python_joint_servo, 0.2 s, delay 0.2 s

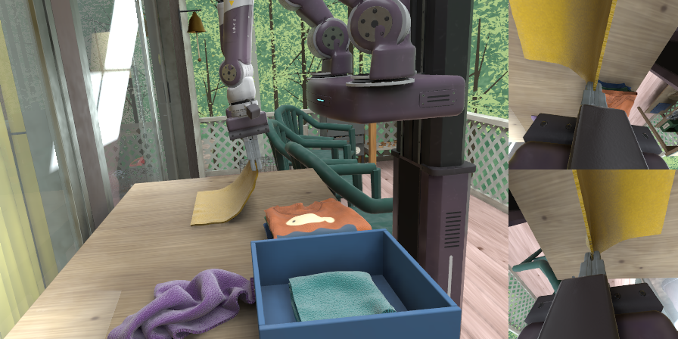R joints 0 33 19 126 1 9 -91, 308 -190 140, -13 0 -99, 99 0 -13, 4. L joints -30 40 11 121 0 16 -60, 309 43 139, -12 7 -99, -99 0 12, 3. Torso joints 803. Base. Camera 368 963 373, -6 -96 -26, -99 8 -8
right.servo_j([0.005, 0.573, 0.339, 2.199, 0.010, 0.160, -1.584])
right.gripper.move(0.004)
left.servo_j([-0.528, 0.696, 0.188, 2.114, 0.004, 0.286, -1.053])
left.gripper.move(0.003)
torso.move(0.803)
base.move(0.000, 0.000, 0.000)

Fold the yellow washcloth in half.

right.servo_j([0.003, 0.553, 0.332, 2.169, 0.000, 0.229, -1.572])
right.gripper.move(0.000)
left.servo_j([-0.511, 0.697, 0.154, 2.099, 0.020, 0.354, -1.077])
left.gripper.move(0.000)
torso.move(0.793)
